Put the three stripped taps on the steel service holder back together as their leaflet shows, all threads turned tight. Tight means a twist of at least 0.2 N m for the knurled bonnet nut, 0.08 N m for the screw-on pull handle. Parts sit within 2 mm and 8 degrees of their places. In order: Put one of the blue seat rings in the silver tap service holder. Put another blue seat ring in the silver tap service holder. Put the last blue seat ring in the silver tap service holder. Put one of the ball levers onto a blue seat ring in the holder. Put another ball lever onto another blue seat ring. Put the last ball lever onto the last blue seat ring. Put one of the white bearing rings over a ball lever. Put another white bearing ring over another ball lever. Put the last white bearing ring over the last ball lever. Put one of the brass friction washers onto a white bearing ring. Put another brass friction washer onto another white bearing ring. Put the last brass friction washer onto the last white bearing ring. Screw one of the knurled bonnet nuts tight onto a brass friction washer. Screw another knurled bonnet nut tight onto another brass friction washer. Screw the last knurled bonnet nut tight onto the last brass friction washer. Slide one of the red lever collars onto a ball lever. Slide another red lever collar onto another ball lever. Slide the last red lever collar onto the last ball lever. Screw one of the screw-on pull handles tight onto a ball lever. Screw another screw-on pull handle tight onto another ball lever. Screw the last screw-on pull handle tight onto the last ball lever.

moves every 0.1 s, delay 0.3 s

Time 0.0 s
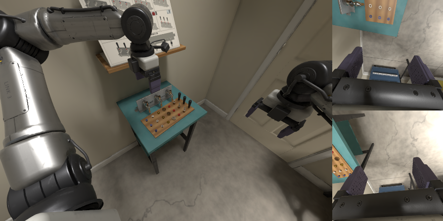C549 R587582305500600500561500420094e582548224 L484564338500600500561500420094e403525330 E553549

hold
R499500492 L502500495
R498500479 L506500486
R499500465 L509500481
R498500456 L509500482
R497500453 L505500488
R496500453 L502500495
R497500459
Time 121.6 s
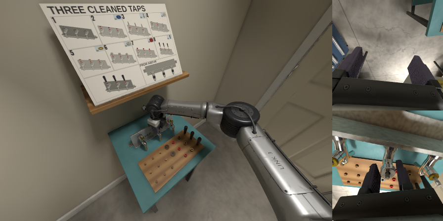C544 R486630340500600500550500586034e561573309 L400565241500600500594500533094e376522163 E481544

hold
R499500500500504500500
R499500500500523500500
R499500500500545500500
R500500500500557500500
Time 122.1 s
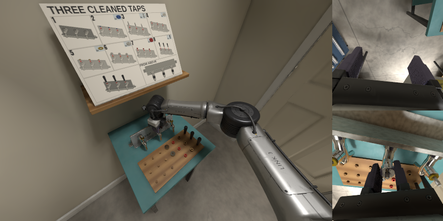C544 R486630340500600500551500586027e561573309 L400565241500600500594500533094e376522163 E481544

R500500500500559500500
R500500500500558500500e499496500
R500500500500559500500
R500500500500559500500
R500500500500559500500
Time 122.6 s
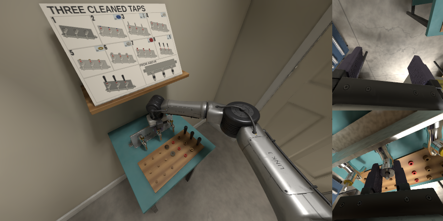C544 R486630340500600500598500521027e561572309 L400565241500600500594500533094e376522163 E481544

R500500500500558501500
R500500500500559501500
R500500500500559500500e498494500
R500500500500559500500
R500500500500559500500
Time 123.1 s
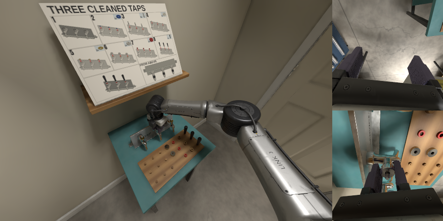C544 R486630340499600500568500426027e561571309 L400565241500600500594500533094e377522163 E481544

R500500500500559500500
R500500500500559500500
R500500500500559500500
R500500500500559500500
R500500500500559500500
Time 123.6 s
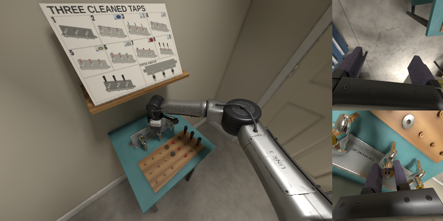C544 R486630341500600500470500405027e560570309 L400565241500600500594500533094e376522163 E481544

R500500500500559500500
R500500500500559500500e500494499
R500500499500558500500
R500500499500559500500
R500500499500559500500
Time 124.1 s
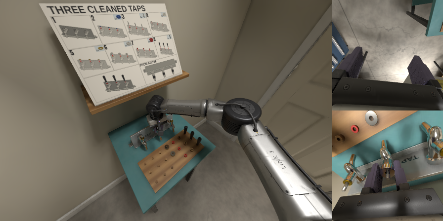C544 R486630341500600500405500468027e560569309 L400565241500600500594500533094e376522163 E481544

R500500499500559500500
R500500499500559500500
R500500500500559500500
R499500500500558500500e498494499
R499500500500555500500
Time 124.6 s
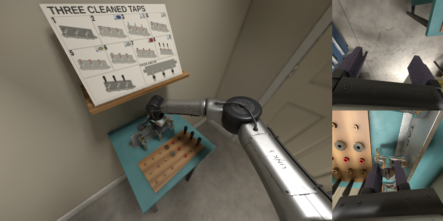C544 R486631341501600500432500573027e559567308 L400565241500600500594500533094e376522163 E481544

R499500500500536500500
hold
hold
hold
R499500500500500500510
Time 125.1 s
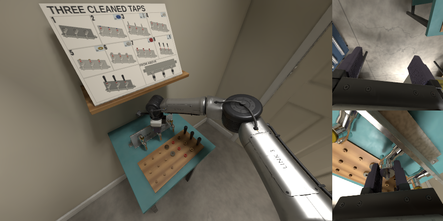C544 R486631341501600499509501600027e558565308 L400565241500600500594500533094e376522163 E481544

R499500500500500500507
hold
hold
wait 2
R501500500500487500500
R501500500500465500500
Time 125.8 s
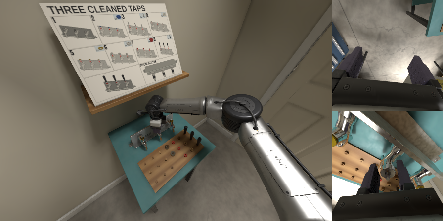C544 R486631340500600499510501600034e558565308 L400565241500600500594500533094e376522163 E481544

R500500500500448500500
R500500500500442500500
R500500500500441500500
R500500500500442500500
R500500500500442500500e501501500
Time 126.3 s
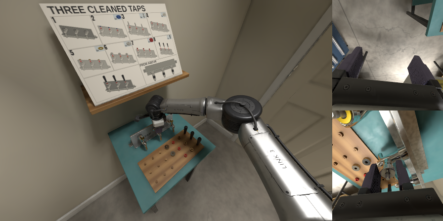C544 R486631340501600500449501586034e559566308 L400565241500600500594500533094e376522163 E481544

R500501500500441500500
R500500500500441500500
R500500500500441500500
R500500501500441501500
R500500500500441500500
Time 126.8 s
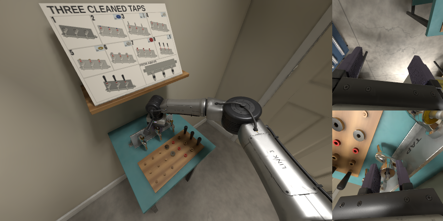C544 R486631340501600500400501500034e560568309 L400565241500600500594500533094e376522163 E481544

R500500500500442500500
R500500500500442500500
R500500500500441500500e501501500
R500500500500441500500
R499500500500441500500
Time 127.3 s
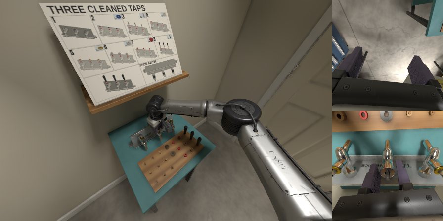C544 R486630341500600500450500414034e560570309 L400565241500600500594500533094e376522163 E481544

R500501500500441500500
R500500500500442500500
R500500500500442500500
R500500500500441500500
R500500500500441500500e499498500
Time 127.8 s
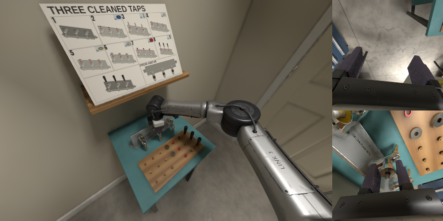C544 R486631341499600500549500413034e561572309 L400565241500600500594500533094e376522163 E481544

R500500500500441500500
R500499500500441500500
R500500500500441500500
R500500500500441500500
R500500500500441500500
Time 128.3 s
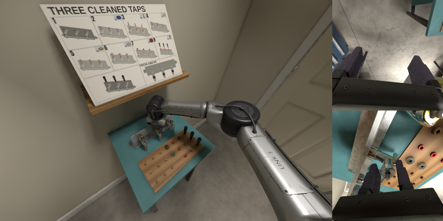C544 R487630346499600500599501488034e561571313 L400565247500600500595500532094e376522169 E481544

R500500500500441500500
R500500500501454500500
R500500500501476500500
R500500500500493500500
hold
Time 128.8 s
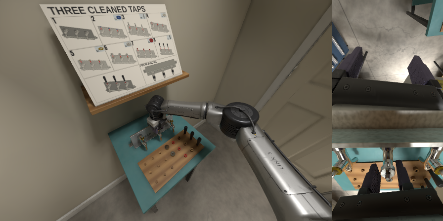C544 R487630346500600500557500582034e562573313 L400565247500600500595500532094e376522169 E481544

hold
R500500500500500500466
hold
hold
hold
hold
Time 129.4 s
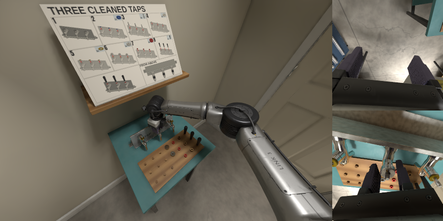C544 R487630346500600500551500586030e562573313 L400565247500600500595500532094e376522169 E481544

hold
R500500500500513500500
R500500500500535500500
R500500500500552500500
R500500500500557500500e499495500 Le500501500
R500500500500559500500
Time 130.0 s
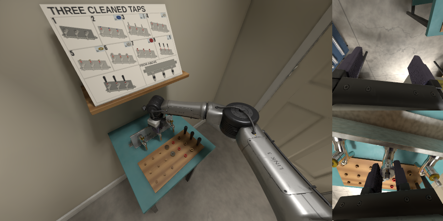C544 R487630346500600500561500579027e562573313 L400565247500600500595500532094e376522169 E481544

R500500500500559500500
R500500500500559500500
R500500500500558500500
R500500500500559500500
R500500500500559500500
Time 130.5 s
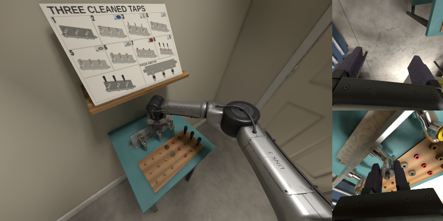C544 R486631341500600500599500490027e561572309 L400565241500600500594500533094e376522163 E481544

R500500500500559500500e499497500
R500500500500559501500
R500500500500559501500
R499500500500559500500
R499500500500559500500e497495500
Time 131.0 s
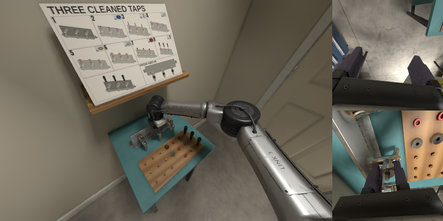C544 R486631341500600500541500409027e561571309 L400565241500600500594500533094e376522163 E481544

R499500500500558500500
R500500500500558500500
R500500500500559500500
R500500500500559500500
R500500500500559500500
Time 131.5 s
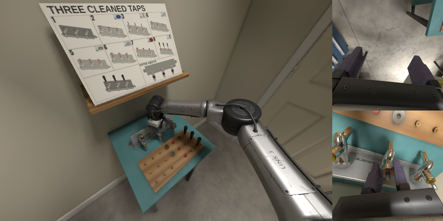C544 R486631341500600500442500419027e560569309 L400565241500600500594500533094e376522163 E481544

R500500500500559500500e497494500
R500500500500559500500
R500500500500558500500
R500500500500559500500
R500500500500559500500
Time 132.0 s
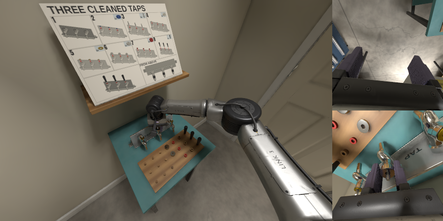C544 R486631340500600500400500499027e560568309 L400565241500600500594500533094e376522163 E481544

R500500500500559500500
R500500500500559500500
R500500500500559500500
R500500500500546500500e499494499
R500500500500524500500
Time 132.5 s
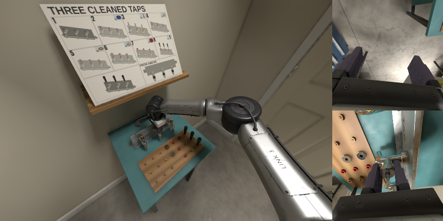C544 R487631346501600500459500591027e560566313 L400565247500600500595500532094e376522169 E481544

R500500500500507500500
hold
hold
R500500500500500500510
R500500500500500500507
